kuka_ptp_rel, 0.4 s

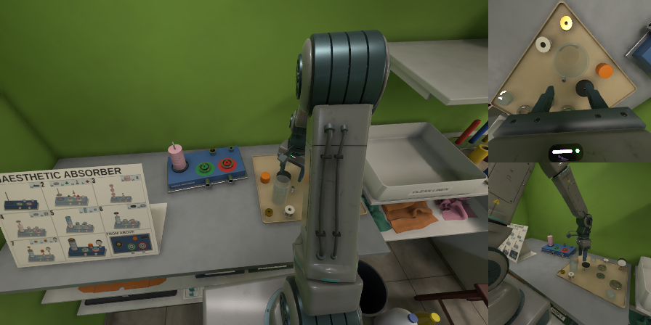R joints 4 26 -12 117 10 37 22, 488 -103 109, 1 1 -100, 70 71 1, 61. Torso joints 592. Base. Camera 2 138 723, 67 -10 -73, -15 -99 0

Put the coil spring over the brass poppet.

PTP_REL {A1 2.94, A2 4.78, A3 1.07, A4 0.93, A5 2.33, A6 -5.47, A7 -1.97}
